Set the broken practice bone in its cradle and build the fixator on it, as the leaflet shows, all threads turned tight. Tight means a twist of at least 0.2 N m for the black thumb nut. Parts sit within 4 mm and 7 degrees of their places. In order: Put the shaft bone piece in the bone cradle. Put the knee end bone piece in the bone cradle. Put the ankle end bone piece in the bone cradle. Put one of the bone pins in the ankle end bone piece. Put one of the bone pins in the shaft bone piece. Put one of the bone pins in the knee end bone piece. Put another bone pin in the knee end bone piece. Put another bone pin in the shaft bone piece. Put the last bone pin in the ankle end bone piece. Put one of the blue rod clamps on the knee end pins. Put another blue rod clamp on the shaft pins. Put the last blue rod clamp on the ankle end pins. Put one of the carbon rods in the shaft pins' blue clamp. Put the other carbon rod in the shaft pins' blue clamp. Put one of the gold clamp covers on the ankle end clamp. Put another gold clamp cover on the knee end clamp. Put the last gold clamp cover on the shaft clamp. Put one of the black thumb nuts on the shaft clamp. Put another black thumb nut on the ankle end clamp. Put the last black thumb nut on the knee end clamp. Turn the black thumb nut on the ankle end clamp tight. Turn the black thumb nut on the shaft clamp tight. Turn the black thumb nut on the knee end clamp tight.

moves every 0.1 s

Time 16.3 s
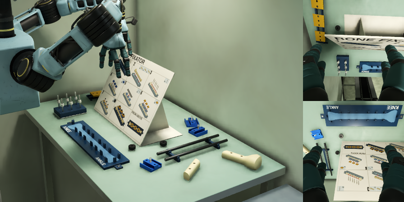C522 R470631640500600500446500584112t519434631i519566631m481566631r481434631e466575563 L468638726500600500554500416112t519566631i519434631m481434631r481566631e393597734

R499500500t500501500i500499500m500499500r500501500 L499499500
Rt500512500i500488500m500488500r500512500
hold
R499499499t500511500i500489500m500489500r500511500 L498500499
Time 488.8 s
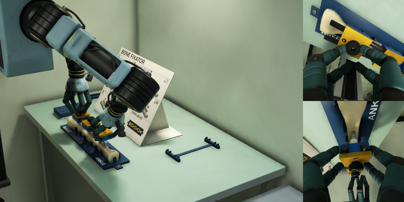C522 R460683619464580547415493447049t518469631i519534631m481528631r481472630e493608524 L431678655496600494580500441020t519517631i519481631m481491627r481508628e383595708

Rt500502500i499494499 L493500509500573500500t500495498i500508497m500497501r500504501
Rt500505500i499491499m500497500r500504500 L495500510500573500500t500496499i500506498m500494502r500506502
Rt500506499i499488498m500494499r500507499 L498500510500573500500t500497499i500505498m500493502r500506502
Ri499488498 L500500510500573500500i500505499e513487502
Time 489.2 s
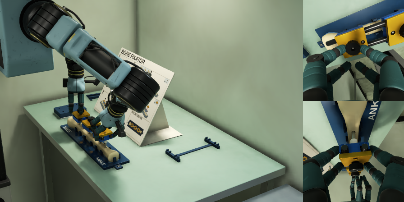C522 R460683619464580547415493448048t518469631i519534631m481528631r481472631e493608524 L429678659492600499509500400021t519518631i519480631m481487629r481512629e385591709

Rt500505500i499490499m500496500r500503500 L502500510500574500500t500495499i500508498m500500501r500500501
Rt500503500i499492499m500498500r500501500 L504500510500574500500t500494498i500511497m500504499r500496499
Ri499494499m500499500r500501500 L506499508500573501500t500493498i500513496m500506498r500494498
Rt500502500i499495500m500501500r500499500 L507500507501573500500i500511497m500504499r500497499
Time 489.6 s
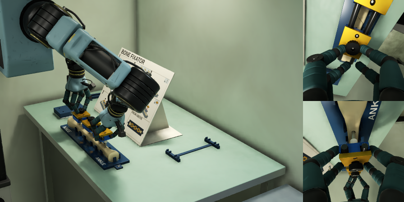C522 R460683619464580547415493448048t518469631i519534631m481528631r481472631e493608524 L431678662494600505431500427021t519517631i519480631m481488629r481511629e389587710

Ri499495500 L509500505501573500500t500495498i500509497m500500499r500501500
Rt500501500i499495500m500501500 L510500503500573500500t500496499i500507498m500497501r500504501
Ri499495499 L510500500500573500500t500497499i500506498m500495501r500505501e510491499
Ri499495499 L510500498500572500500r500504501e509492499
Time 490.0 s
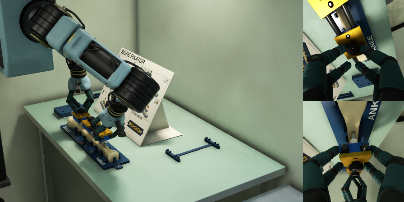C522 R460683619464580547415493448049t518469631i519534631m481529631r481471631e493608524 L434678664500600508400500503021t519518631i519480631m481487629r481512629e393583710

Rt500503499i499494499r500501500 L509500497500565500500t500496499i500508498m500499501r500501501
Ri499494499m499500500 L507500496500555500500t500493498i500510497m500503499r500497499
Ri499493499m500499500r500502499 L504499497501535500500t500492497i500513496m500506498r500494498
Ri499492499 L501500498501518500500i500512496
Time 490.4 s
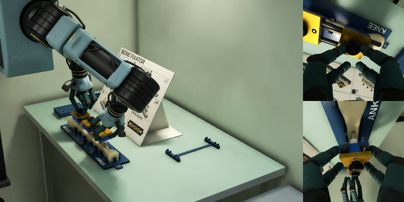C522 R460683619464580547415493448049t518469631i519534631m481529630r481472631e493608524 L437678663505600506423500564021t519517631i519481631m481488629r481511629e395581710

Rt500504499i499492499m500498500r500503499 L500500499t499493498i500511496m500502499r500497499
Ri499491499 Lt499494498i500510497m500499500r500500501
Ri499491499m500497500r500503500 Lt500495499i500509497m500498501r500502501
Rt500504500i499491499 Lm500497501r500503501
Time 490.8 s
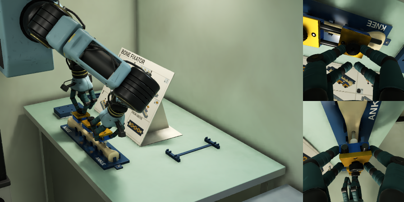C522 R460683619464580547415493447048t518469630i519534631m481528631r481472630e493608524 L437678663505600506427500568021t519518631i519481631m481489628r481510628e396580709

Ri499491499 Lt500497499i500504499m500499500r500501500
Ri499491499 L499499499t500500499i500499500m500501499r500499499
Ri499492499m500498500r500502500 Lt500502499i500498500m500500499r500500499
Rt500503499i499493499m500499500r500501500 Lt500504500i500496500m500497500r500503500
Ri499494499m499500500r499500500 L499499500500494500500t500506500i500494500m500492501r500509501
Rt500502500i499495500m500501500 L497498501500483500500i500495500m500490502r500511502
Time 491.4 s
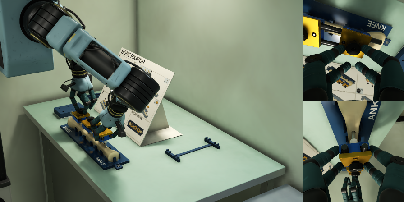C522 R460683619464580547415493447048t518469631i519534631m481528631r481472631e493608524 L437678663505600506426499567029t519522631i519477631m481486628r481513628e396580709

Ri499494499m499500500 L495498502500467500500i500499500m500491502r500510502
Rt500504500i499492499m499498500r500502500 L492497503500452500500m500493502r500507502
Ri499491499r500503500 L490497502500441500500i500501500m500495502r500505501
Ri499492499 L489496501500436500500r500503501
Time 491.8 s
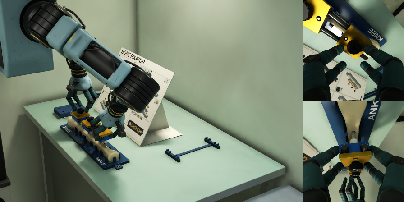C522 R460683619464580547415493447048t518469631i519534631m481528631r481472631e493608524 L435677664501600508403499526033t519525631i519475631m481477630r481523630e393583710

Rt500503499i499493499m499499500r500501500 L489496499500434500500
Ri499494499m499500500r500500499 L489496497500434500500
Rt500502500i499495500r500499500 L490497495500434500500
Ri499495499m500501500 L491499494501434500500e492508500
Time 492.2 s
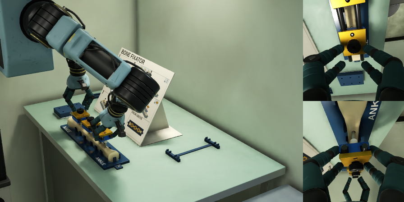C522 R460683619464580547415493447049t518469631i519534631m481529631r481471631e493608524 L432676663495600506412499452033t519525631i519475631m481476631r481524631e388587710

Rt500503500i499492499m499499500r500502500 L493500492501434500500
Rt500504499i499491499m499498500r500504499 L494500491501434500500
Ri499492499m499498500 L495500490500434500500
Ri499493499m499499500r500502499 L497499490500434499500
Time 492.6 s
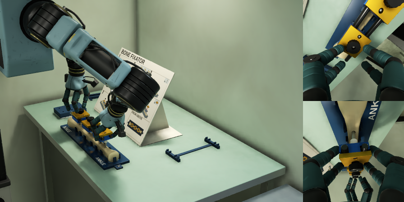C522 R460683619464580547415493448048t518469631i519534631m481529631r481472630e493608524 L430676660492600502470500405033t519525631i519475631m481476631r481524631e386590710

Rt500503500i499493499m499499500r500501500 L498499490500434499500
Ri499493499m499499500 L501500490500434500500
Ri499492499m499499500 L502500490500438500500e495507498
Ri499493499m499499500 L503500492500445500500
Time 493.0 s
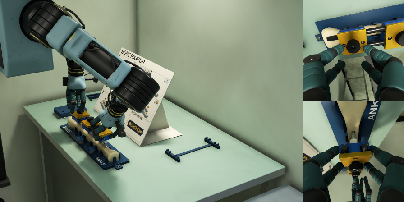C522 R460683619464580547415493447049t518469631i519534631m481528631r481472631e493608524 L430676657493600496544500410033t519525631i519475631m481476631r481524631e383594709

Ri499493499m499499500 L502500494500459500500
Ri499493499m499499500r500501500 L501500496500476500500
Ri499494499m499500500
Ri499494499m499500500
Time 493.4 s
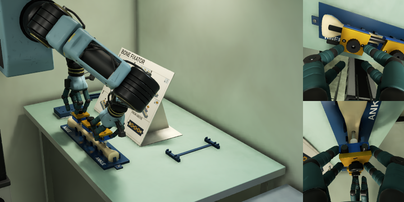C522 R460683619464580547415493447048t518469631i519534631m481528631r481472631e493608524 L430676655495600494573500432033t519525631i519475631m481476631r481524631e382595708

Rt500502499i499494499m499500500
Ri499494499m499500500r500501500 L499499500500500500500
Ri499494499m499500500 Lt500495500i500506500m500506500r500494500
Rt500504500i499492499m499498500r500502500 Lt500489500i500512500m500512500r500488500
Rt500506500i499489499m499495500r500505500 Lt500489500i500512500m500512500r500488500
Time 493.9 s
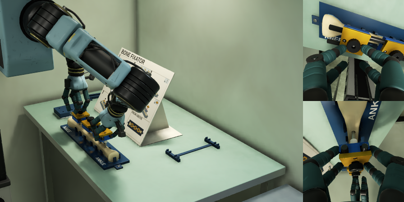C522 R460683619464580547415493448048t518469631i519534631m481528630r481472631e493608524 L430676656495600494574500432021t519518631i519482631m481482631r481518631e382595709

Rt500507499i499488498m499494499r500506499 Lt500492500i500508500m500508500r500492500
Rt500506499i499489499m499495500r500505499 L499500500t500496498i500508497m500506497r500494497
Rt500504499i499492499m499498500r500502499 Lt500497498i500508496
Rt500503500i499493500m499499500r500501500 Lt500493497i500513495m500507497r500493497
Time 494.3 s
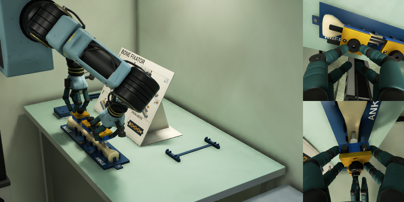C522 R460683619464580547415493447048t518469631i519534631m481528631r481472631e493608524 L430675656495600494573500432016t519517631i519484631m481490629r481510629e381595709

Rt500502500i499494499m499500500r500499500 Li500511497
Ri499494499m499501500
Rt500502500i499495499r500499500 Lt500495499i500507498m500504499r500497499
Ri499495500 Lt500494499i500508497m500504499r500496499
Ri499494500r500501500 Li500510496m500505498r500495498
Rt500504499i499493499m499499500r500502500 Lt500493498i500511496m500506498r500493498
Ri499493499m499499500 L499504500t500492497i500513495m500507497r500493497
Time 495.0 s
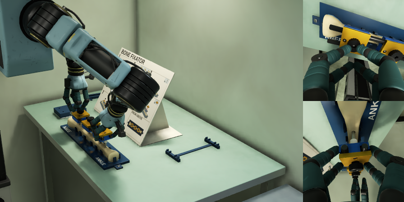C522 R460683619464580547415493447048t518469631i519534631m481529631r481472631e493608524 L430675656495600494573500432008t519512630i519488630m481494628r481506628e381594709

Rt500503499i499493499m499499500 L500506500i500514494m500509496r500492496
Ri499494499m499500500r500501500 L500508500t500491496i500515493m500510495r500491495
Rt500502500i499494499m499500500 L500510501t500490496i500516493m500511495r500490495
Rt500503500i499494499m499500500 L500510501t500489496i500518492m500512494r500489494
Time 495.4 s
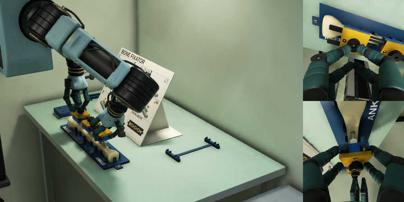C522 R460683618464580547415493447049t518469631i519534631m481529631r481472631e493608524 L431675656495600495573500432008t519512630i519488630m481494628r481506628e382595709

Rt500504500i499493499m499499500r500502500 Lm500513493r500488493
Ri499492499m499499500 Lt500488495i500520491m500514492r500486493
Ri499493499m499499500 Lt500487495i500521490m500515492r500485492
Rt500503499i499494499m499500500r500501499 Lt500486494i500522489m500516491r500484491
Rt500502500i499494500r500500499 Li500523488m500517490r500483490
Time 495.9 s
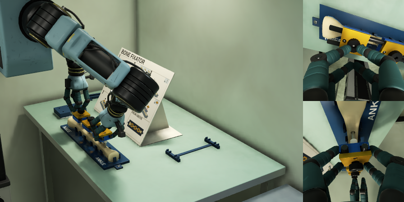C522 R460683618464580547415493448048t518469631i519534631m481528631r481472631e493608524 L431675656496600495573500432008t519512629i519488629m481495628r481505628e382595708

Ri499495500m499501501r500499500 L497510501499509501500t500485493i500525487m500518489
Ri499494499m499500500r500500501 L496510504499526501500t500484493i500526487m500519489r500481489
Rt500504499i499493499m499499500r500502500 L495510506499542502500t500483492i500527486m500520488r500480488
Ri499493499m499499500 L495511508499552502500i500528485m500521487r500479487
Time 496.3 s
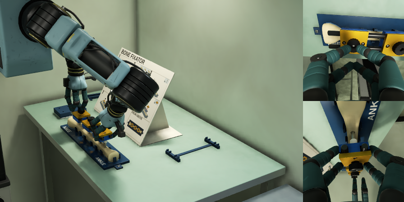C522 R460683618464580547415493448048t518469631i519534631m481528631r481471631e493608524 L430675657495600497550500413008t519512629i519488629m481495628r481505628e382594709

Rt500503499i499494499m499500500 L495511508499555502500t499482491i500529484m500522486r500478486
Ri499494499m499501500r500501500 L496511509499556502500e510494501
Rt500502500i499494499m499501500r500499500 L498512509499556502500t499481490i500531482m500524484r500477484
Rt500503500i499493499m499500500r500501500 L499512509499556503500t500480490i500532481m500525483r500476483
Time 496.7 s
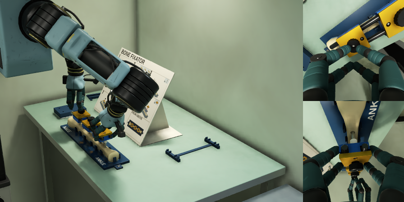C522 R460683618464580547415493448049t518469631i519534631m481528631r481471631e493608524 L430676660495600501489501401008t519512629i519488629m481495628r481505628e384591710

Rt500504500i499492499m499498500r500502500 L501512509500556503500
Ri499492499m499498500r500504499 L502513509500556503500t500479489i500534479m500526481r500474482
Ri499492499m499498500r500503499 L502513507500547503500
Ri499493499m499500500r500502499 L500513505500530503500
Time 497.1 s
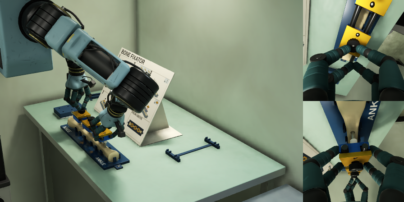C522 R460683618464580547415493448048t518469631i519534631m481528631r481472631e493608524 L431676662496600504436501423008t519512628i519488629m481495628r481505628e386588710

Rt500502499i499494499m499500500r499500500
Ri499494499m499501500r500499500 L498513501
Rt500501500i499495500
Rt500503500i499493499m499499500r500501500
Rt500506499i499489498m499495499r500506499 L498513501501503502500
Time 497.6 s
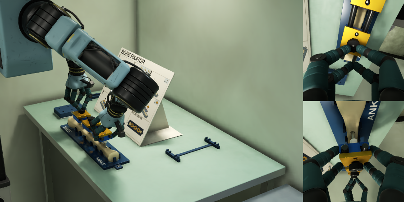C522 R460683618464580547415493448049t518469631i519534631m481528631r481471631e493608524 L431676663496600504431500428008t520512628i519488629m481495628r481505628e386588710

Ri499488498m499495499r500507499 L498513501501509502500
Rt500505499i499489498m499496499r500505499 L498513502501517502500
Rt500504500i499491499m499497500r500503500 L498513503502523503500
Rt500503500i499492499m499499500r500501500 L498513503502525503500
